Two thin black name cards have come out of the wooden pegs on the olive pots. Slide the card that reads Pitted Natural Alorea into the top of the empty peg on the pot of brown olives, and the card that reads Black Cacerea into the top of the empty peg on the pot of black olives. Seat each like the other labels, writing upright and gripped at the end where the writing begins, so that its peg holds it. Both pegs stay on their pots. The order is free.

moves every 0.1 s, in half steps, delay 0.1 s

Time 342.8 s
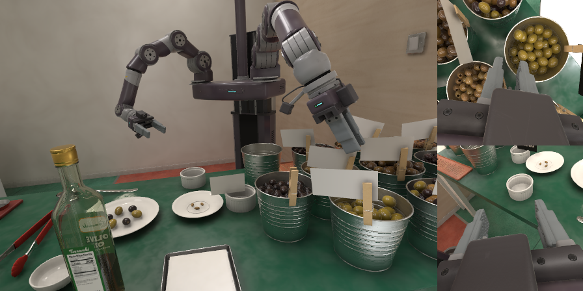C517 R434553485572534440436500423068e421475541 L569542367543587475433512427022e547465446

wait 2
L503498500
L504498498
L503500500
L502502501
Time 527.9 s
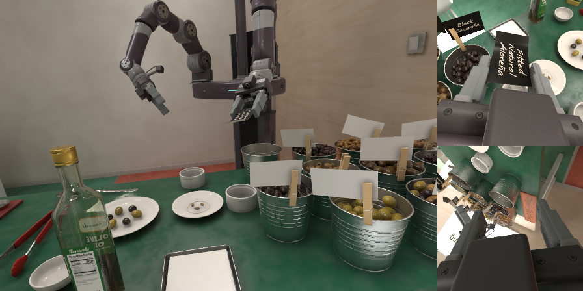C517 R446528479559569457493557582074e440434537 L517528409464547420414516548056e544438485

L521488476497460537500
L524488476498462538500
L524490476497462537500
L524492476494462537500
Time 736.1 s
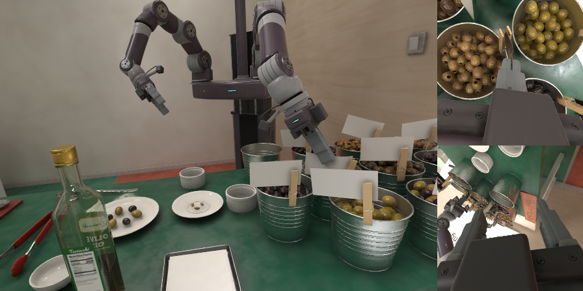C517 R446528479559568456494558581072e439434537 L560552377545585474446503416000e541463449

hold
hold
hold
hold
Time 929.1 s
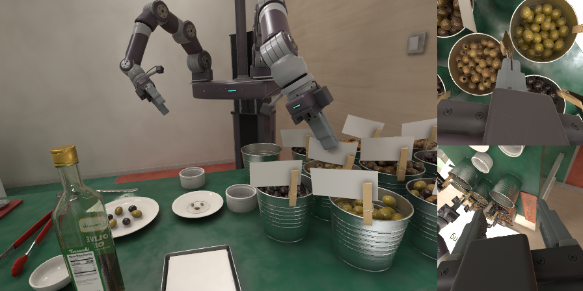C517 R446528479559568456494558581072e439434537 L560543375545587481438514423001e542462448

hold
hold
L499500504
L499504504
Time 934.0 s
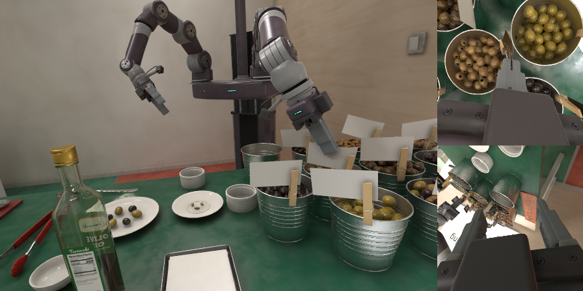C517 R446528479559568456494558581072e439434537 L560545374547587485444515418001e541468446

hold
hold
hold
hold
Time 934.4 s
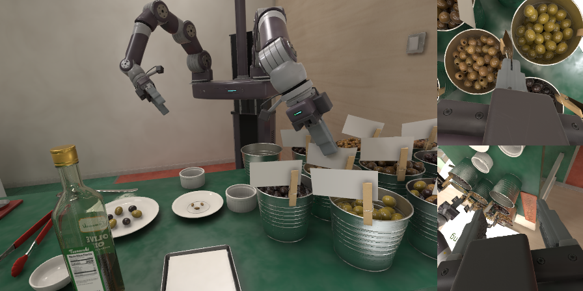C517 R446528479559568456494558581072e439434537 L560546374547587485444515418001e541468446

hold
hold
L500498503
hold
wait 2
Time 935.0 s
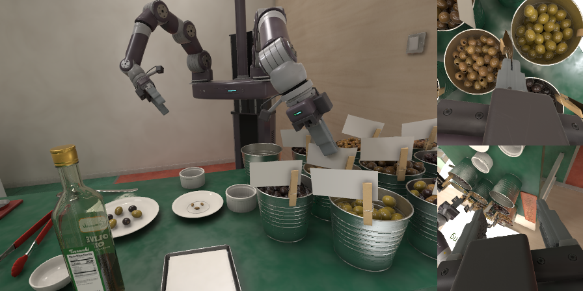C517 R446528479559568456494558581072e439434537 L560546374547587485444515418001e541468446

hold
hold
L502498504
hold
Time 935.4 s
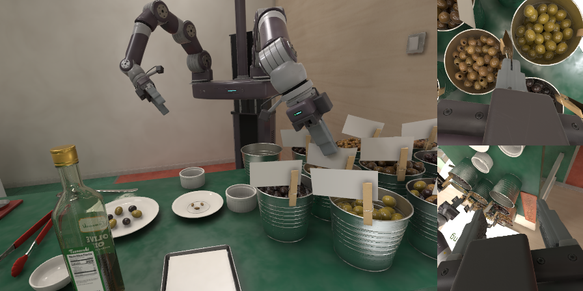C517 R446528479559568456494558581072e439434537 L560546374547587485444515418001e541468446

L500498503
hold
hold
hold
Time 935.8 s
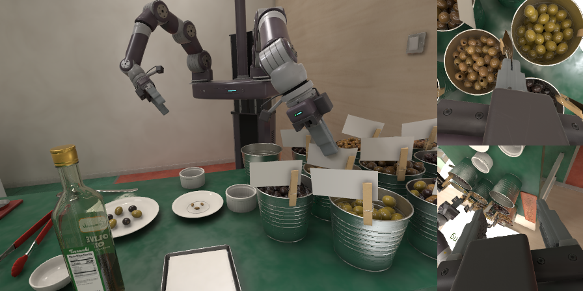C517 R446528479559568456494558581072e439434537 L560546374547587485444515418001e541468446

hold
hold
L499498504503500500500
hold
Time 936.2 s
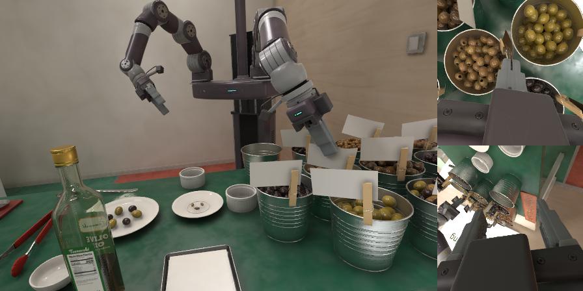C517 R446528479559568456494558581072e439434537 L560546374547587485444515418001e541468446

L500498503500500500529
hold
hold
L500496506
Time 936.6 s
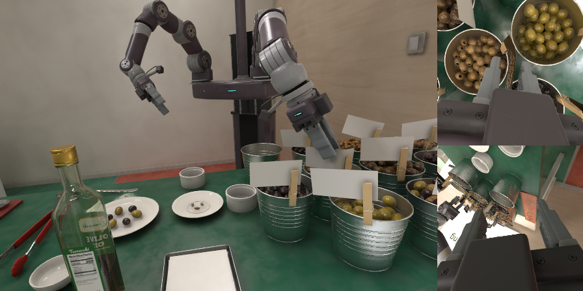C517 R446528479559568456494558581072e439434537 L560546374547587485444516419030e541469446

hold
hold
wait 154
L497498503500500497500
L496498502501500496500
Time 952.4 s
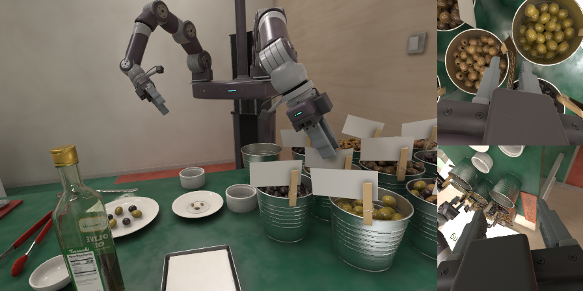C517 R446528479559568456494558581072e439434537 L560546374547587485444516419030e541469446

L496498502502500491500
L493498502502500489500
L493500502502498489500
L495498503501498490500
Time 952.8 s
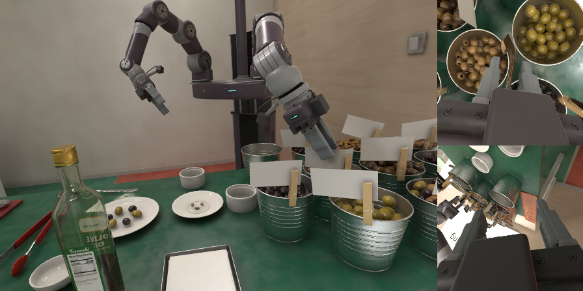C517 R446528479559568456494558581072e439434537 L559546374551585487445521419030e539472446

L496498505501500493500
L497498503501500493500
hold
hold
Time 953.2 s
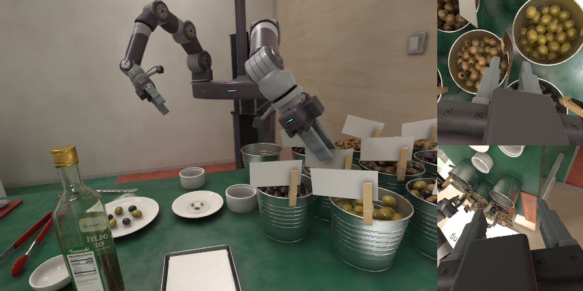C517 R446528479559568456493558581072e439434537 L558546374557582488447525419030e537477445

hold
hold
L499496504
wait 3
L500498503500500500470
hold
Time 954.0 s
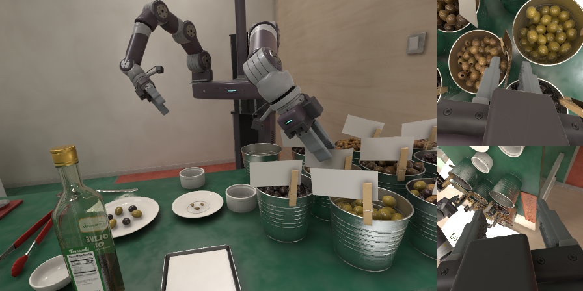C517 R446528479559568456494558581072e439434537 L558546374557581488448525419030e536478445

hold
L502496504
hold
hold
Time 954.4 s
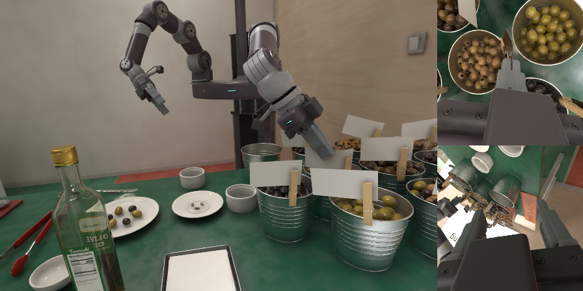C517 R446528479559568456494558581072e439434537 L558546374557581488448525419000e536478445

hold
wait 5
L500498506
hold
hold
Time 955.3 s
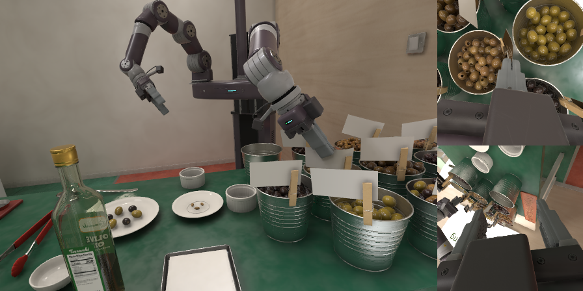C517 R446528479559568456494558581072e439434537 L558546374557581488448525419000e536478445

L503494505499500504500
L505492507498502509500
L506492505498502509500
L505492507498500509500
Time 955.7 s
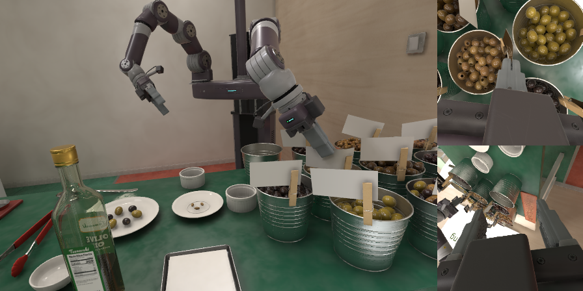C517 R446528479559568456494558581072e439434537 L559546374555583487446523419000e537474446

hold
hold
hold
hold
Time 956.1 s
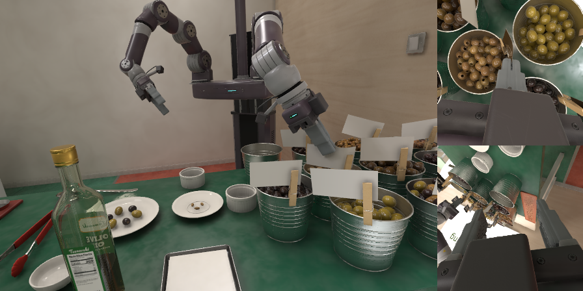C517 R446528479559568456494558581072e439434537 L559545375551585486445520419000e539471446

hold
L502496504500500503500
L505494504499502507500
L506492505499502510500
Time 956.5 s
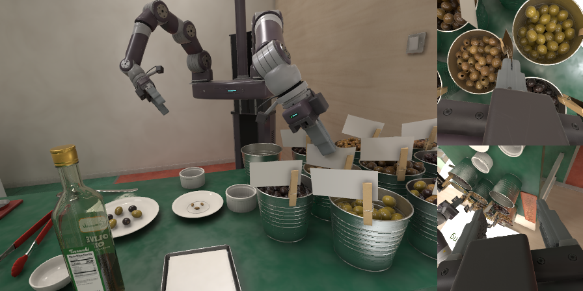C517 R446528479559568456494558581072e439434537 L559545374550585486445519419000e539470446

L505490504498502509500
L502494504
hold
hold
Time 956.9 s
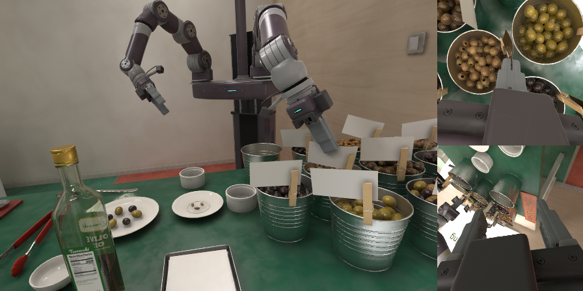C517 R446528479559568456494558581072e439434537 L560545375546587484443515419000e541466447

hold
hold
L500498503
L500500503
hold
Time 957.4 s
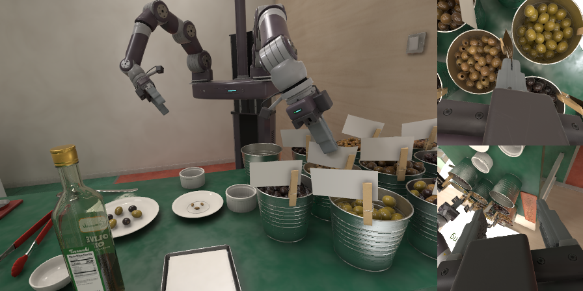C517 R446528479559568456494558581072e439434537 L560545375546587484443516419000e541466447

hold
hold
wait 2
L500498506500506500500
L502498507500508503500
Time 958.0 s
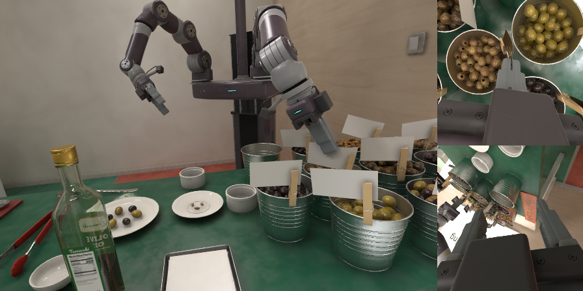C517 R446528479559568456494558581072e439434537 L560545375546587484443516420000e541467447

L500496506500506503500
hold
hold
hold
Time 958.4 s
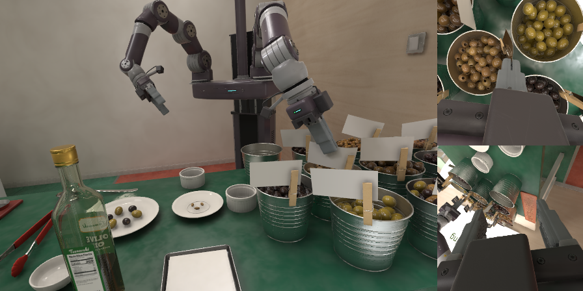C517 R446528479559568456494558581072e439434537 L560545375544588483439515422000e542464447

hold
hold
hold
L502496504500504500500
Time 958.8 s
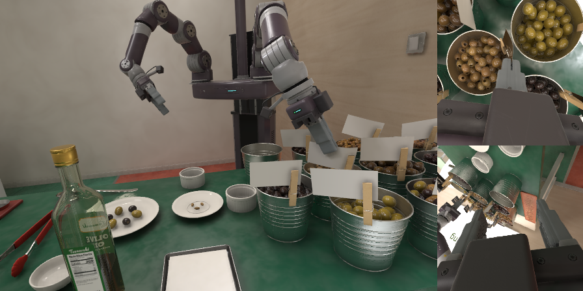C517 R446528479559568456494558581072e439434537 L560545375544588483439515422000e542464447

L500496506500506500500
L500496506500504500500
hold
hold
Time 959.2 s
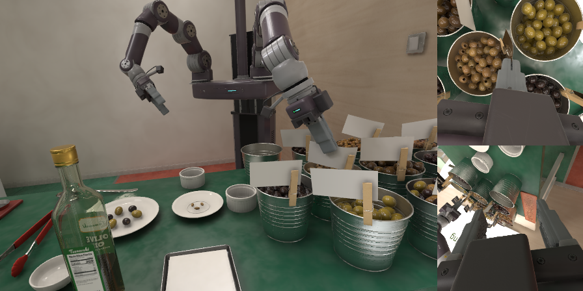C517 R446528479559568456494558581072e439434537 L560545375544588481437515424000e542463448

hold
hold
L500498503500496500500
L499498502501492498500
L499498502501490498500
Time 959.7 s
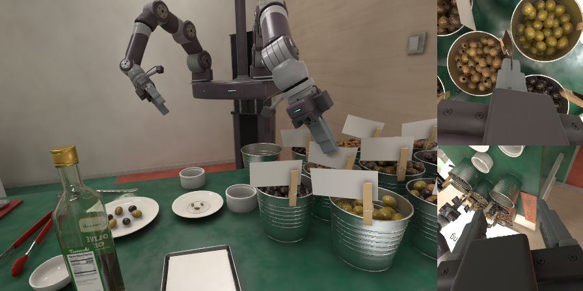C517 R446528479559568456494558581072e439434537 L560545375544588482439515423000e542463448

L499498502500490497500
hold
L500498503500498500500
hold
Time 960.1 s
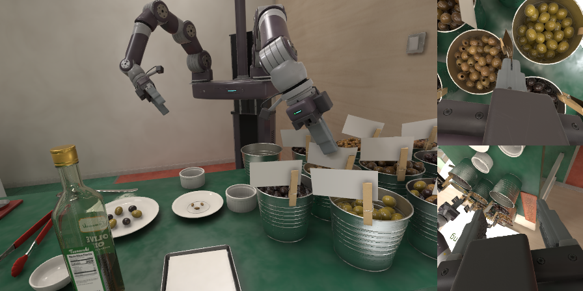C517 R446528479559568456494558581072e439434537 L560545375546587485443516419000e541467447

hold
hold
L499498504
hold
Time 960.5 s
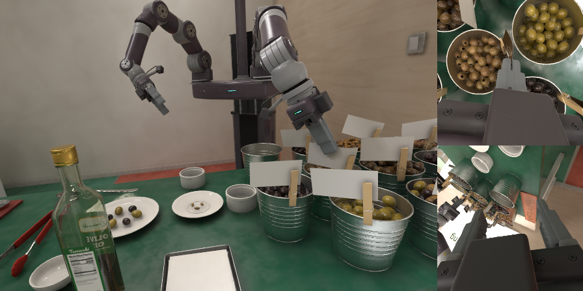C517 R446528479559568456494558581072e439434537 L560545375546588485443516419000e541467447

hold
hold
hold
hold
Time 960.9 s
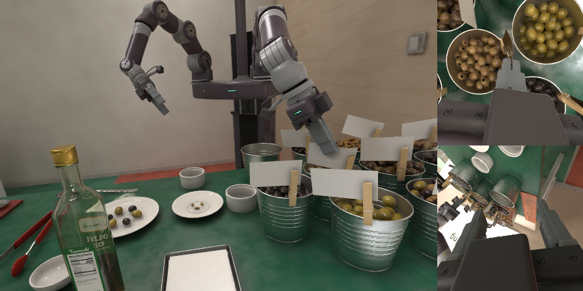C517 R446528479559568456494558581072e439434537 L560545375546588485443516419000e541467447

L500498503
hold
hold
hold
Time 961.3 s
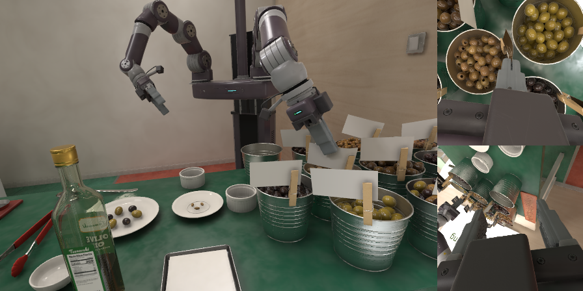C517 R446528479559568456494558581072e439434537 L560545375546588485443516419000e541467447

L499498504
hold
hold
hold
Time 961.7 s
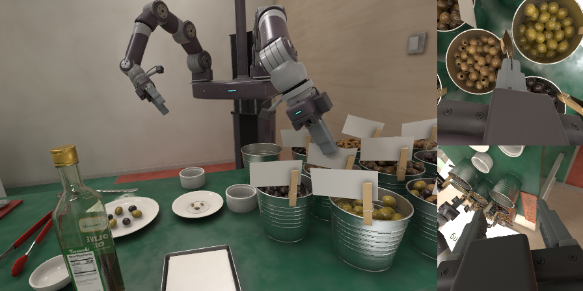C517 R446528479559568456494558581072e439434537 L560545375546588485443516419000e541467447

hold
L502498504
hold
hold
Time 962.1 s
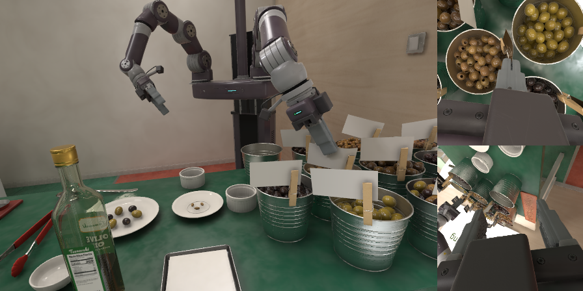C517 R446528479559568456494558581072e439434537 L560546375546587485443516419000e541467447

hold
hold
L499498504
L499500504
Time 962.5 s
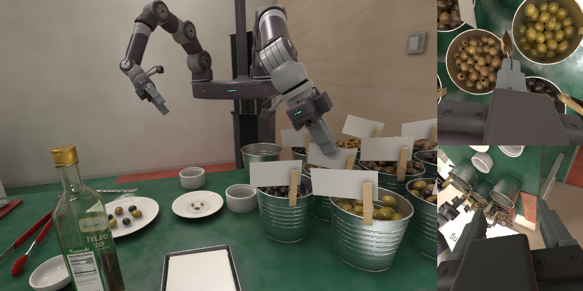C517 R446528479559568456494558581072e439434537 L560546375546588485443516419000e541467447

hold
hold
hold
hold
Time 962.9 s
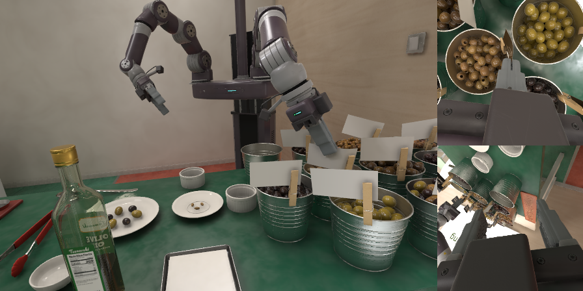C517 R446528479559568456494558581072e439434537 L560546375546587485443516419000e541467447

hold
hold
hold
hold
L502496504500500500530
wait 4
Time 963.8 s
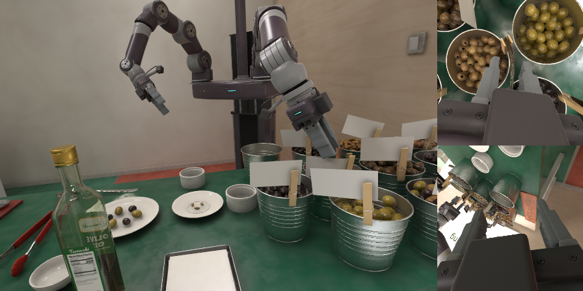C517 R446528479559568456494558581072e439434537 L560546375546587485443516419030e541467447

hold
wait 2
L497502503498498499500
L496504502497494497500
L497508500498490496500
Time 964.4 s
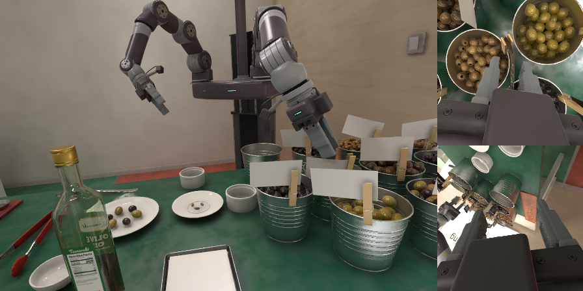C517 R446528479559568456494558581072e439434537 L560546375546587485443516419030e541467447

L496508499498490496500
L496510502497490495500
L497508503497492495500
L499510504
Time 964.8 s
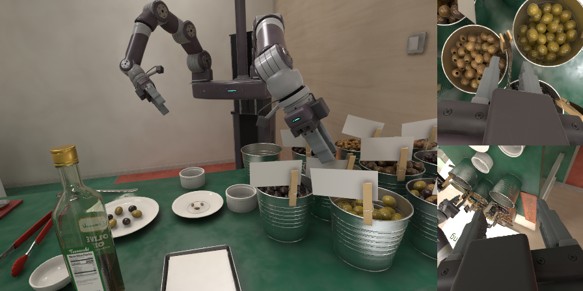C517 R446528479559568456494558581072e439434537 L559548374550586487450516415030e539473446

L502510504
L500512506500498500500
L500512506
hold
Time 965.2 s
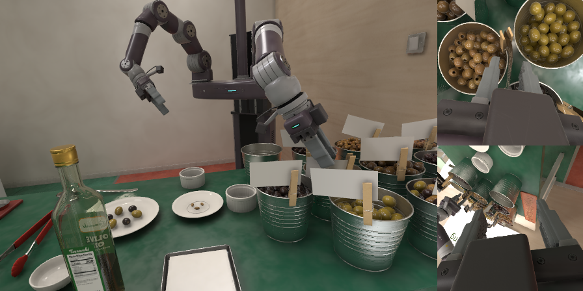C517 R446528479559568456494558581072e439434537 L559551375552585488452517414030e539477445

hold
hold
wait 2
L500498503500500500470
hold
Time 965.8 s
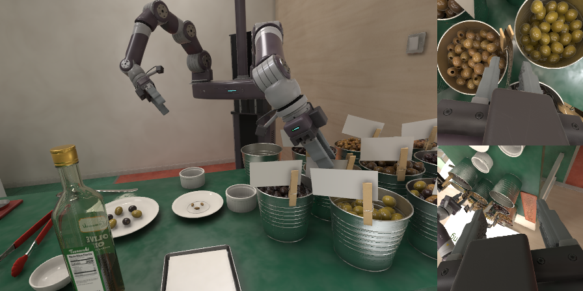C517 R446528479559568456494558581072e439434537 L559552375551585488453517414030e539478445

hold
hold
hold
hold
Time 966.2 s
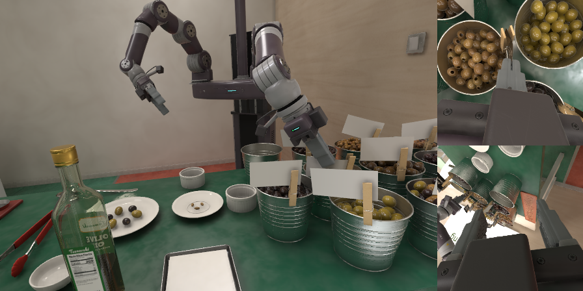C517 R446528479559568456494558581072e439434537 L559553375552585488453517414000e539478445

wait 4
L500494506499504502500
L502492507500508503500
L502490507500510503500
L502492507500508503500
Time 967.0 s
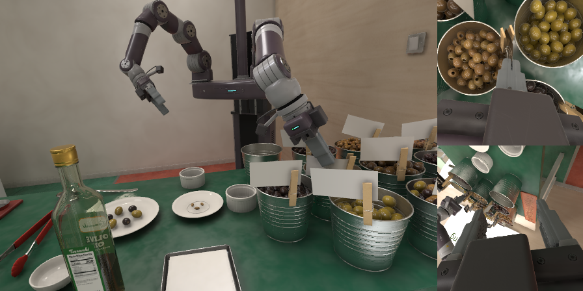C517 R446528479559568456494558581072e439434537 L559552375550585487450516415000e539475446

hold
L500496503500502500500
hold
hold
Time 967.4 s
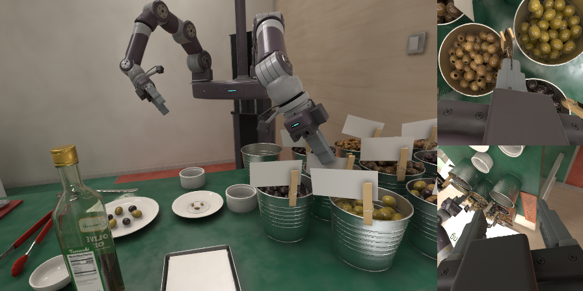C517 R446528479559568456494558581072e439434537 L560551375549586485447516417000e540472446

hold
hold
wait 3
L499494502499502502500
L499492502500504503500
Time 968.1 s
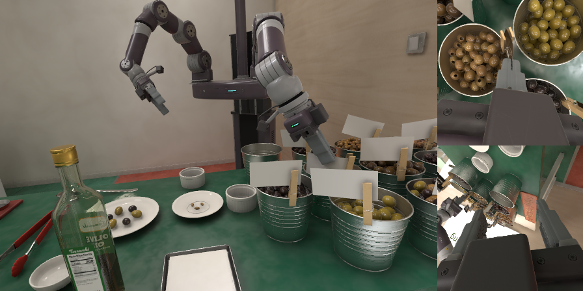C517 R446528479559568456494558581072e439434537 L559551375549586485446516417000e540472446

L497490503500504503500
L497490503500504503500
hold
hold
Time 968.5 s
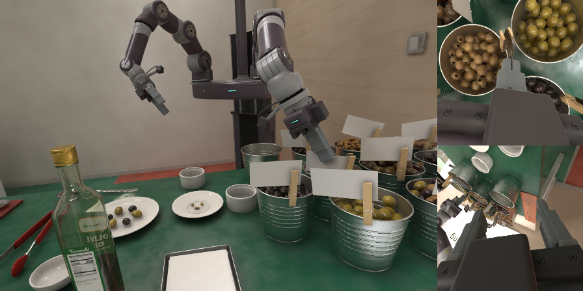C517 R446528479559568456494558581072e439434537 L559550375547587483443515419000e540469447

L500496503
hold
hold
hold
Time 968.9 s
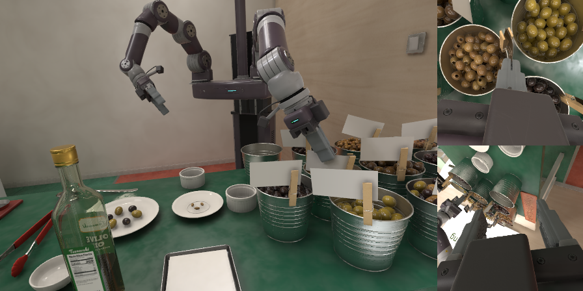C517 R446528479559568456494558581072e439434537 L559550375547587484443515419000e540469447

L497494503
L495492503500502500500
L495492503
L497492503500502500500
L497492503502502501500
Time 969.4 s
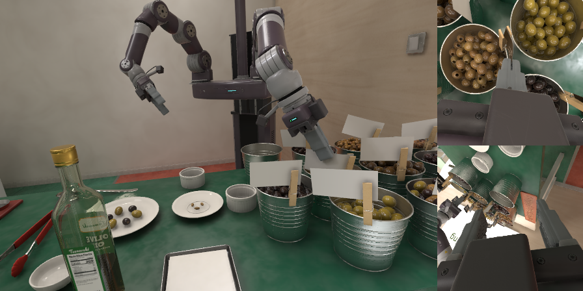C517 R446528479559568456494558581072e439434537 L558549375546587483443515420000e540468447

L496492505502502501500
L497494503500502500500
hold
hold
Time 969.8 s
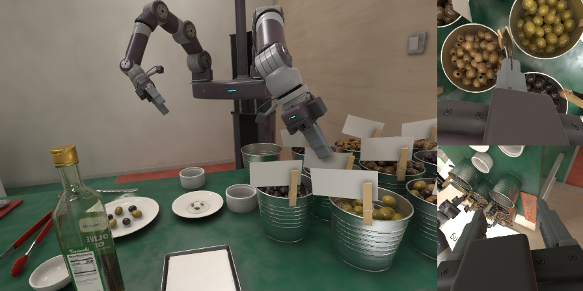C517 R446528479559568456494558581072e439434537 L558548375546587483441515421000e540467447

hold
hold
L500494503
L500492503
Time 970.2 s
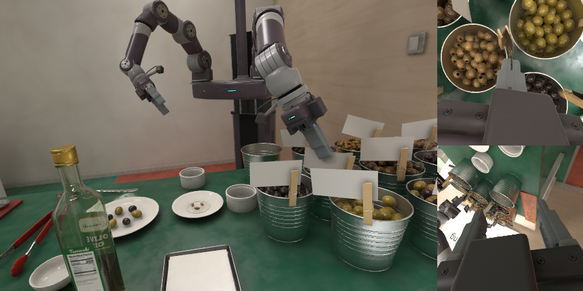C517 R446528479559568456494558581072e439434537 L558548375546587483441515421000e540467447

L500490503500502500500
L500490503
L500490503500502500500
L500492503
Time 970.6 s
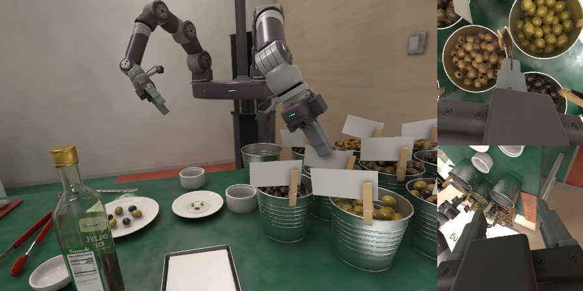C517 R446528479559568456494558581072e439434537 L558546375546587483440515421000e540466447

L500494503
hold
hold
hold
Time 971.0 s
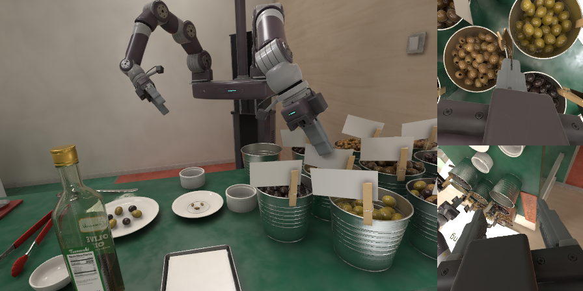C517 R446528479559568456494558581072e439434537 L558546375545587482440515421000e540466447

hold
L502498504
L505498504500502503500
hold
L503496503500500500500
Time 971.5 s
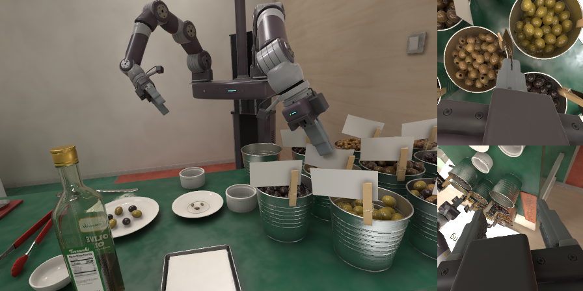C517 R446528479559568456494558581072e439434537 L558546375544588482439515422000e540465447

hold
hold
hold
L502498504
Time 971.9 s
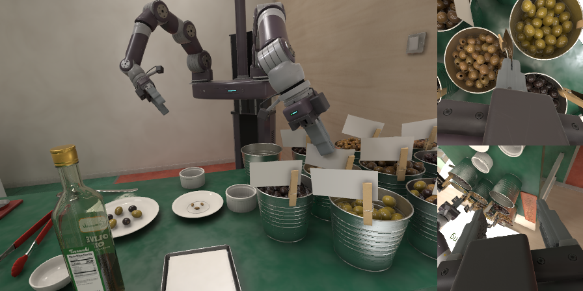C517 R446528479559568456494558581072e439434537 L559546375545588483440515422000e541465447

hold
hold
hold
hold
